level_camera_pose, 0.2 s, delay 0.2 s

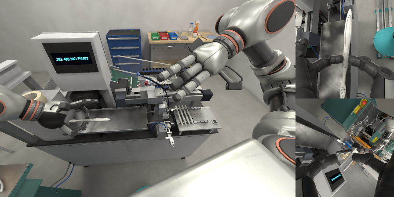R 62 186 213, -74 63 -24, -30 -63 -72, 26, tips 0 -23 129, 23 101 131, 0 21 130, -23 101 131. L -244 362 230, 54 78 30, 3 34 -94, 7, tips 0 15 129, 23 -78 146, 0 -10 131, -23 -85 143. Base. Head -20 46. Camera 1542, 0 72 70, 100 0 0
R516547303426563476470437428026t500500500i500500500m500500500r500500500 L439591308554578530503534406007t500500500i500500500m500500500r500500500 B500500500 E500500

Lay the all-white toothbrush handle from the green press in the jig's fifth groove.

R493549305434572478481455413026i500503498r500503498 L439590307555578531503535406000t500494497m500511493r500495497
